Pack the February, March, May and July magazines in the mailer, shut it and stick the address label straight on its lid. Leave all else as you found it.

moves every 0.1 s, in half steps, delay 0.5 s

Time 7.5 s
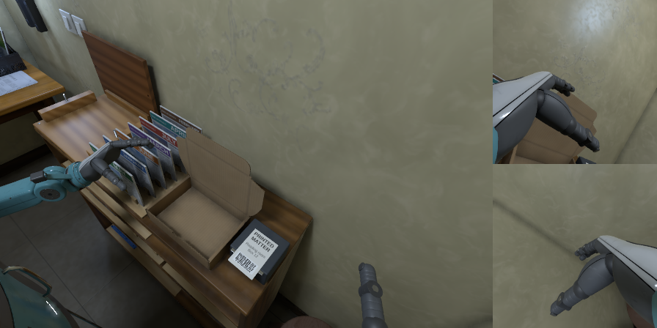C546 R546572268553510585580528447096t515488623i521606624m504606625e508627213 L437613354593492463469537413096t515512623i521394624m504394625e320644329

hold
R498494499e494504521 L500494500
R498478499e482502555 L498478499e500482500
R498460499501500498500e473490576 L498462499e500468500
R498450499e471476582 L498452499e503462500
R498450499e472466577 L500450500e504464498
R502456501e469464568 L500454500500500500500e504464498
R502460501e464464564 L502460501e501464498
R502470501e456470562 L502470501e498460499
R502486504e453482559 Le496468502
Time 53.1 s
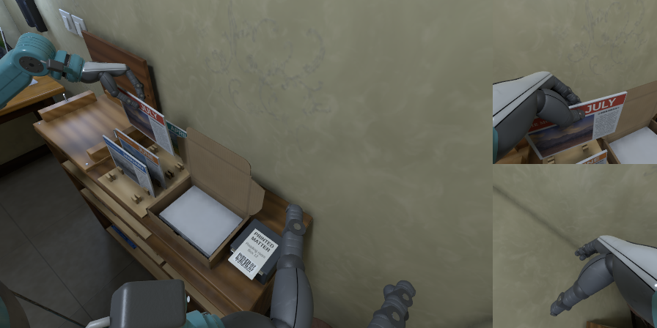C546 R524556275550510586581528449096t515488623i521606624m504606625e470617253 L433596392558578477441521422000t515462624i521447625m504447625e328601375

L560520422512500492500
L551542433513500490500e536540460
L541568448516500487500e512550455
L532588459517500486500e490560447
L525596467517500486500e481558445
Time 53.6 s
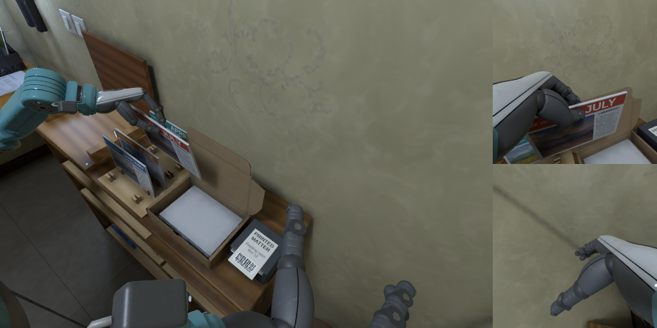C546 R524556275550510586581528449096t515488623i521606624m504606625e470617253 L452597368564575485444533424000t515462624i521447625m504447625e345610370

L522590471516500487500
L516572477513500490500
L510546485508500494500
L505522494
L501508498501500498500
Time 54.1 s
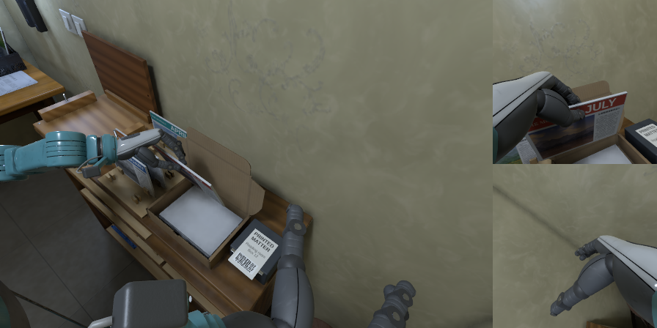C546 R524556275550510586581528449096t515488623i521606624m504606625e471617253 L464613354572569496449549430000t515462624i521447625m504447625e353623358

hold
Lt501484494
L500498500
hold
L502500501
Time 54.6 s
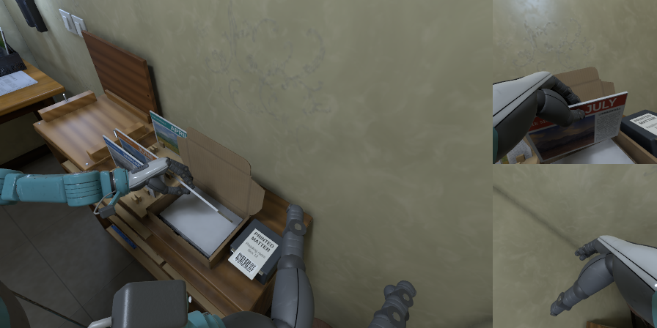C546 R524556275550510586581528449096t515488623i521606624m504606625e470617253 L468627349576565501452558434000t515462624i521447625m504447625e350632347

L506514508501498498500
L513528516500496497500
L519544527499496494500
L524550531499496494500e510510479
L518540523501496496500e508506484
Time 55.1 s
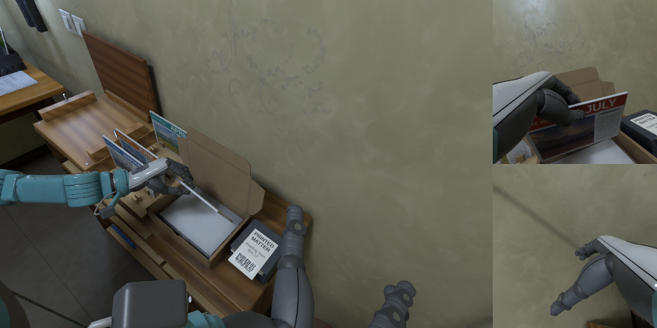C546 R524556275550510586581528449096t515488623i521606624m504606625e470617253 L468627349576564501452558434000t515462624i521447625m504447625e350632347

L509522511500498497500
L502508504
hold
hold
hold
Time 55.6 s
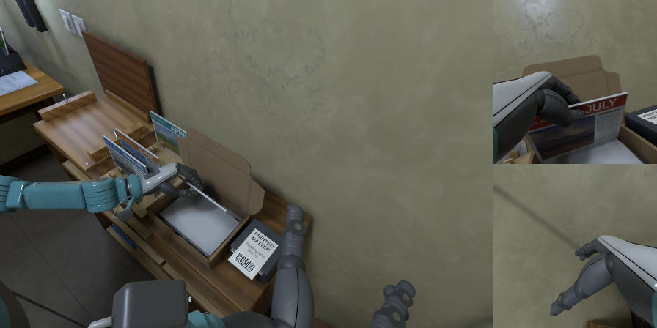C546 R524556275550510586581528449096t515488623i521606624m504606625e470617253 L472637355578562503456559432000t515462624i521447625m504447625e352634343

hold
Rt500505501i500495501m500494500 L497502497t500492498i499506498m501503499
Rt500511501i500489501m500489500 L495506493t499500500i500501500m500501500
Rt500511501i500488501m500488500 L491510489t500501500i500499500m500499500
Rt500512500i500488500m500488500 L487516484499502504500t500501500i500498500m500498500
Rt500512500i500489500m500488500 L484526482495504509500t500501499m500497499
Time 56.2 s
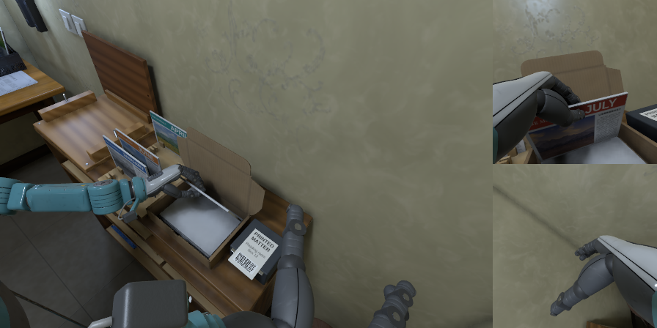C546 R524556275550510586581528449096t515488623i521606624m504606625e470617253 L473639356579561503457559432000t515462624i521447625m504447625e352634342

Rt500512500i500489500m500488500 L481534482490506515500t500502500i500497500m500497500
Rt500513500i500489500m500488500 L478544479483506520500t500509500i500490500m500490500
Rt500511500i500489500m500488500 L478550476479506522500t500511500
Rt500510500i500488500m500488500 L481550473475504521500t501511500m500493500
Rt500509500i500489500m500489500 L482544477472500521500t501508500i500497500e500492516
